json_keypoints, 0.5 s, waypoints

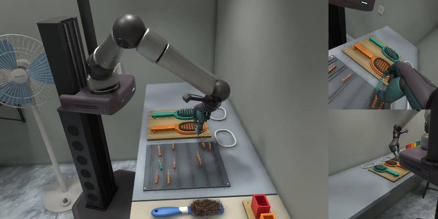R 481 -35 72, -10 -12 -99, -41 91 -6, 21, tips 15 22 124, 15 72 125, 6 43 72, -10 40 64, -21 39 58. Base. Camera 604 -876 647, -26 83 -49, 96 27 -6
{"arm": {"points": [493.4, -21.3, 191.0, 489.2, -53.9, 73.8, 472.4, -16.6, 71.2], "thumb": [15.1, 21.9, 124.3], "index": [15.1, 72.4, 125.2], "middle": [6.5, 43.3, 72.2], "ring": [-9.8, 40.1, 64.1], "little": [-20.9, 38.9, 57.8]}, "base": [0.0, 0.0, 0.000]}

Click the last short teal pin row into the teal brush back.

{"arm": {"points": [476.6, 118.4, 192.1, 461.6, 81.9, 77.1, 448.7, 118.8, 73.8], "thumb": [14.5, 22.4, 124.1], "index": [15.1, 70.4, 125.2], "middle": [6.4, 43.3, 72.1], "ring": [-9.9, 40.3, 64.0], "little": [-20.6, 38.9, 57.7]}, "base": [0.0, 0.1, 0.000]}
